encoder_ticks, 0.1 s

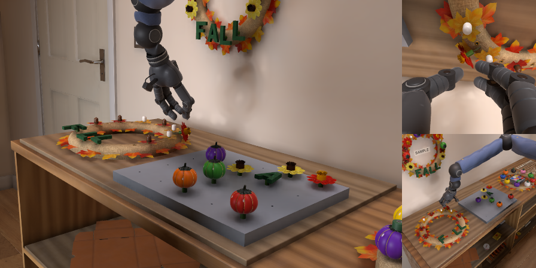R joints 94 26 -108 92 -68 -25 79, 940 -117 119, 47 -11 -87, 25 97 2, 17, tips 0 -21 176, 15 19 178, -15 20 178. Torso joints 749. Camera -162 -802 372, 85 47 -24, 49 -87 3
3122,2341,820,3090,1276,1761,2949,17,0,-21,176,15,19,178,-15,20,178,749

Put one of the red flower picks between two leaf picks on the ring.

3121,2330,829,3027,1273,1848,2855,18,0,-21,176,15,20,178,-15,19,178,749
